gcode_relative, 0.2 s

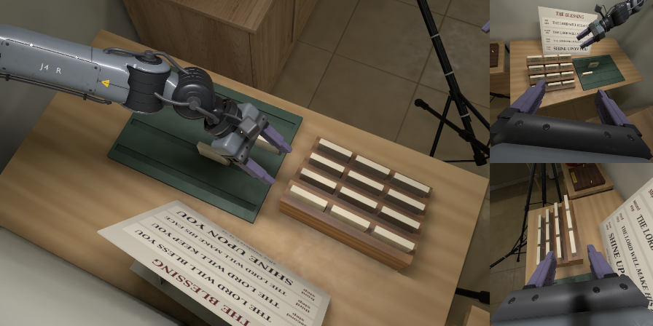R 387 -262 244, 68 25 -69, 34 -94 0, 60. L 438 115 407, -5 -78 -63, -100 2 5, 94. Base. Camera 587 -453 998, -30 19 -94, 66 75 -6

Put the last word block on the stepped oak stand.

T1 G91 G1 X-30.8 Y-11.3 Z6.7
